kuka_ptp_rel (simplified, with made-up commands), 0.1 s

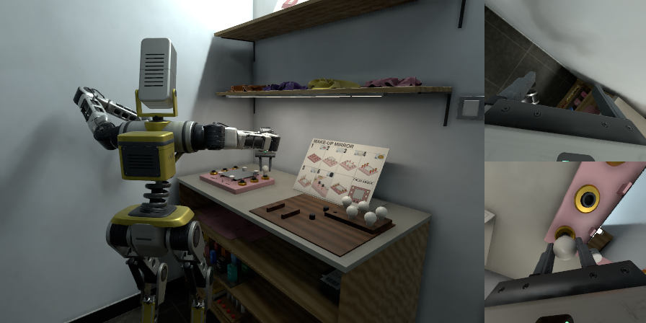R joints 75 47 -71 60 -103 92 -168, 546 -393 87, 0 0 -100, 2 100 0, 40. L joints 139 44 -144 122 -84 74 -48, 393 286 168, 12 32 -94, 94 -34 0, 110. Torso joints 386. Base. Camera -1018 -482 493, 96 14 -22, 14 -99 -1

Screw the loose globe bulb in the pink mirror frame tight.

R: PTP_REL {A1 -0.15, A2 -0.05, A3 0.30, A4 -0.03, A5 -0.19, A6 0.13, A7 6.20}
R: GRIP(36.1)
